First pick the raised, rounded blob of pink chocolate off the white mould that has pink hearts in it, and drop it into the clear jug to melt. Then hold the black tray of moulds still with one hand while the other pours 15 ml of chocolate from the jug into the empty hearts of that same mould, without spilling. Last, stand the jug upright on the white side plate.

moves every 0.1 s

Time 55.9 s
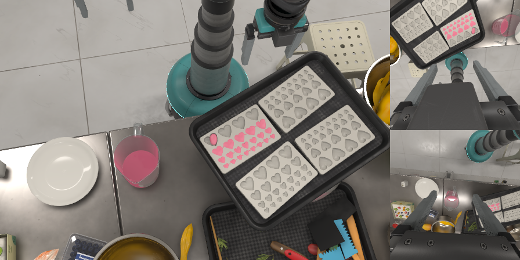C569 R458682385500600499598500521080e429647441 L540691365501600500402501480080e577647419

hold
R499503498499500500500 L502502502499500501500
R498508494497500499460 L506506506499499502476
R497516488493500498460 L514512511497497505500
R495526481488500498460 L522519517495495507500
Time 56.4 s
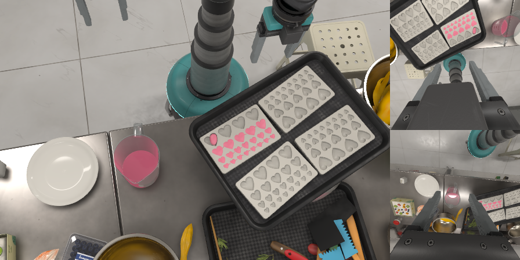C569 R457688381502600492598500521058e426650441 L544695368496600497403495477058e584646422

R493536474483500497464 L530526524493494510500
R491545467480500495500e468544504 L536531529492493512500e568511544
R491546465479500495500 L535531530492493512500
R492541468480501496500 L530528527493494511500
R494538470482501496500e483539506 L528526524494495510500
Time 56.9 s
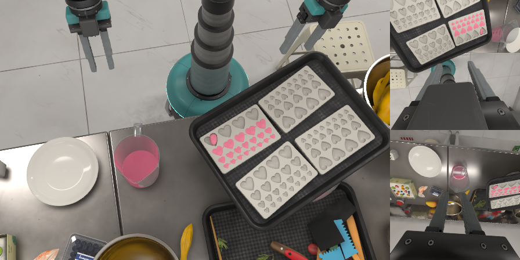C569 R453708366509592461598500520026e411673443 L559709381478596482409473469056e617653443

R500538471484500496500e492520510 L531527525494494510500
R507539473485501496500 L535530528493493511500
R516535479488501496500 L534530529493494511500
R524529485492501496500 L531527526493495510500
R528526488495501496500 L529525524493495510500
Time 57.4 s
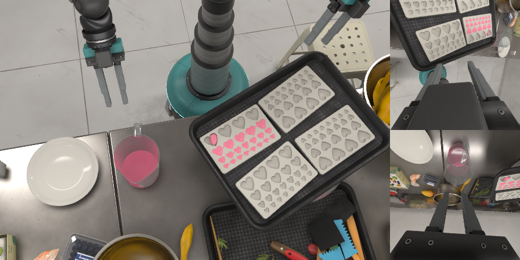C569 R460729353515578440598497520026e408682442 L578725396461585465421449465056e638684469

R536523491498502497500 L529526524494494510500e502583551
R543521494500502497500 L531527525494494510500e487575556
R548520494501503495500e517571445 L533529525494493511500e473563560
R555521494501503495500e530565443 L532531524492493513500
R561522494501502495500e543558444 L529534521491492516500
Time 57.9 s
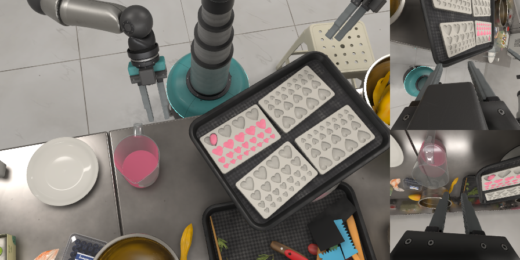C569 R483739349518577439598490517026e415712416 L593738408450571450437431464056e629723499

R561524494501502495500e548549453 L521536514491492519500
R557523493501502495500e548538463 L512533507491493520500e464523529
R551522493501501496500e545529472 L506529502491495519500e477506521
R543519493502501497500e537522481 L504524500493496516500e488500513
R532515493e528515488 L502516499495497511500e493501506
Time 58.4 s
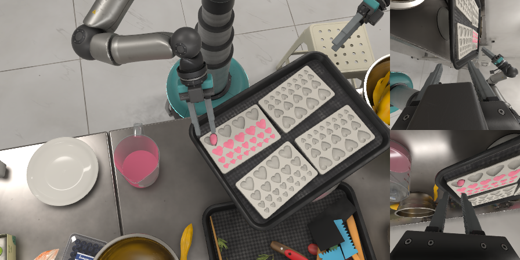C569 R514752345522578441598482513026e439732397 L600755412436540434471408472056e612735513

R522511495500500498500 L501509500498498506500e496501503
R513507497 Le499500501
R507505498 L500501500
hold
hold
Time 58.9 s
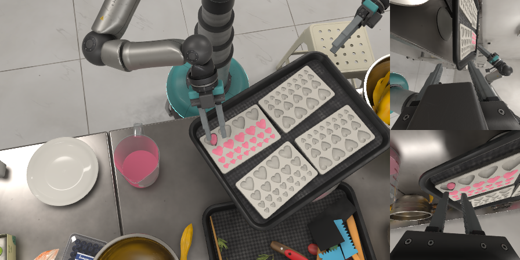C569 R519755344523577441597481513026e445735395 L600757412436538433474407473056e611735514

hold
hold
L497502497e502498500
L493504494499500500482e504495500
L488507490e508492499
L485509487500499500500e511490496
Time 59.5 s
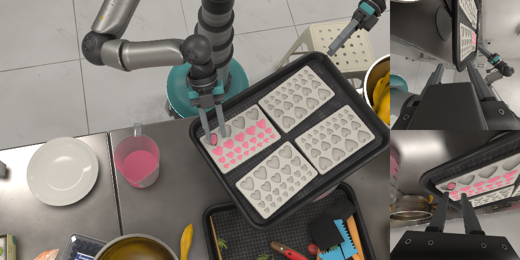C569 R519755344523577441597481513026e444735395 L597759409436537433474407474046e613733513

L485509486
L487508486
L491506489
L494504493
L497502497
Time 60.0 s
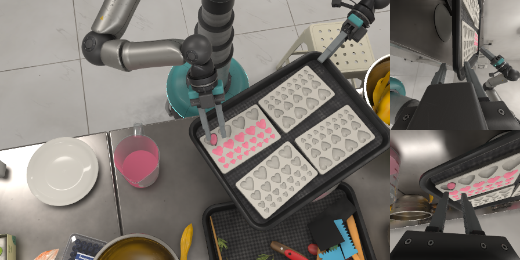C569 R519755344523577441597481513026e444735395 L591762403436537432474407473038e617732510

hold
hold
L500500500500500500477
hold
hold
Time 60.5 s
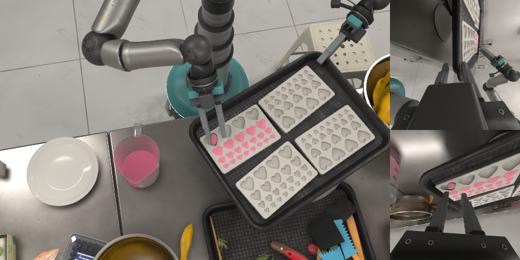C569 R519755344523577441597481513026e444735395 L590762403436537432474407473023e617732510

hold
hold
L501502501501500500497
hold
hold
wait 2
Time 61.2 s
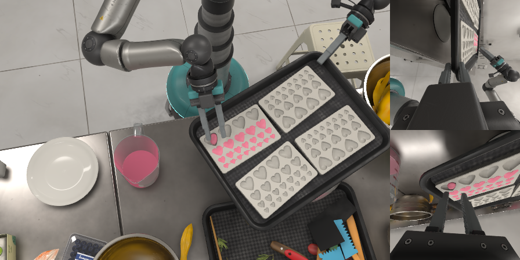C569 R519755344523577441597481513026e444735395 L590762403436537432474407473017e618732510

R499503499501499500500
R497506498501498500500
R497508499
R499507500
R500507500
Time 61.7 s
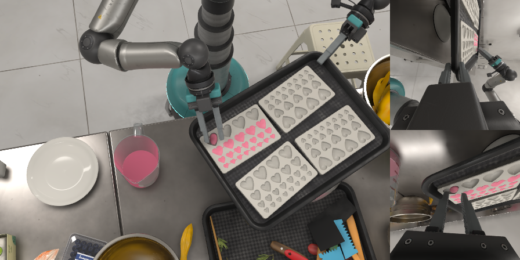C569 R518758343524578442597481515026e443735397 L590762403437537432474407473017e618732510

R501505500
R501504500
R501503500
L500502501
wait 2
R502502501
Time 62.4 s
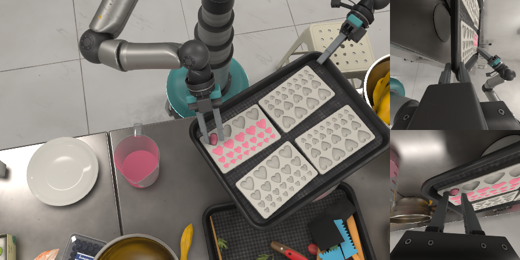C569 R518759343524577441597481515026e443736397 L590762403437537432474407473017e617732510

R504502501
R505502501
R505502501
hold
hold
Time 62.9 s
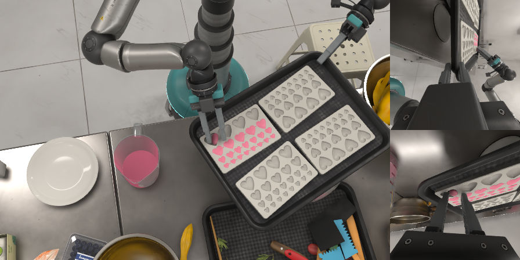C569 R519760344524578442597481515026e444736397 L590762403437537432474407473017e617732510

R500500500500500500493
hold
hold
hold
R501500500500500500495
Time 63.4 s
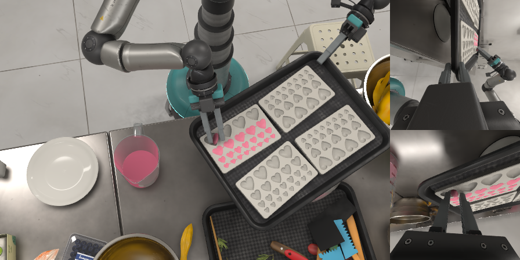C569 R519759344524578442597481515016e444736397 L590762403437537432474407473017e617732510

hold
hold
R501500500500500499493
R501500500500500499494
R500501499500500500497
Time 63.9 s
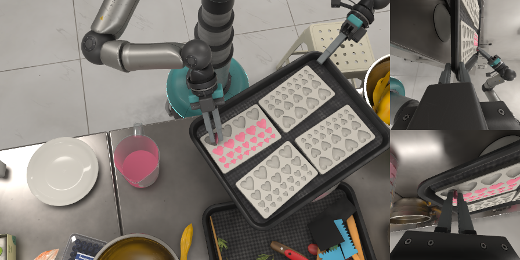C569 R519759344524577442597481515009e444736397 L590762403437537432474407473017e618732510

hold
hold
hold
R500500500
hold
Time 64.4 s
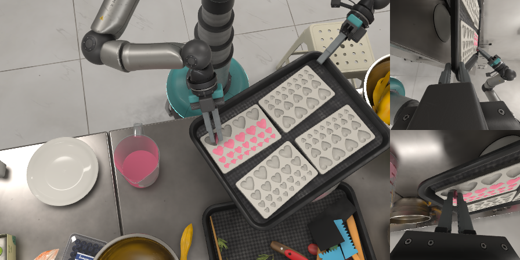C569 R519759344524578442597481515009e444736397 L590762403436537432474407473017e617732510

hold
R501498499 L500502500500500500500
R501495499
R500490500
R500487500
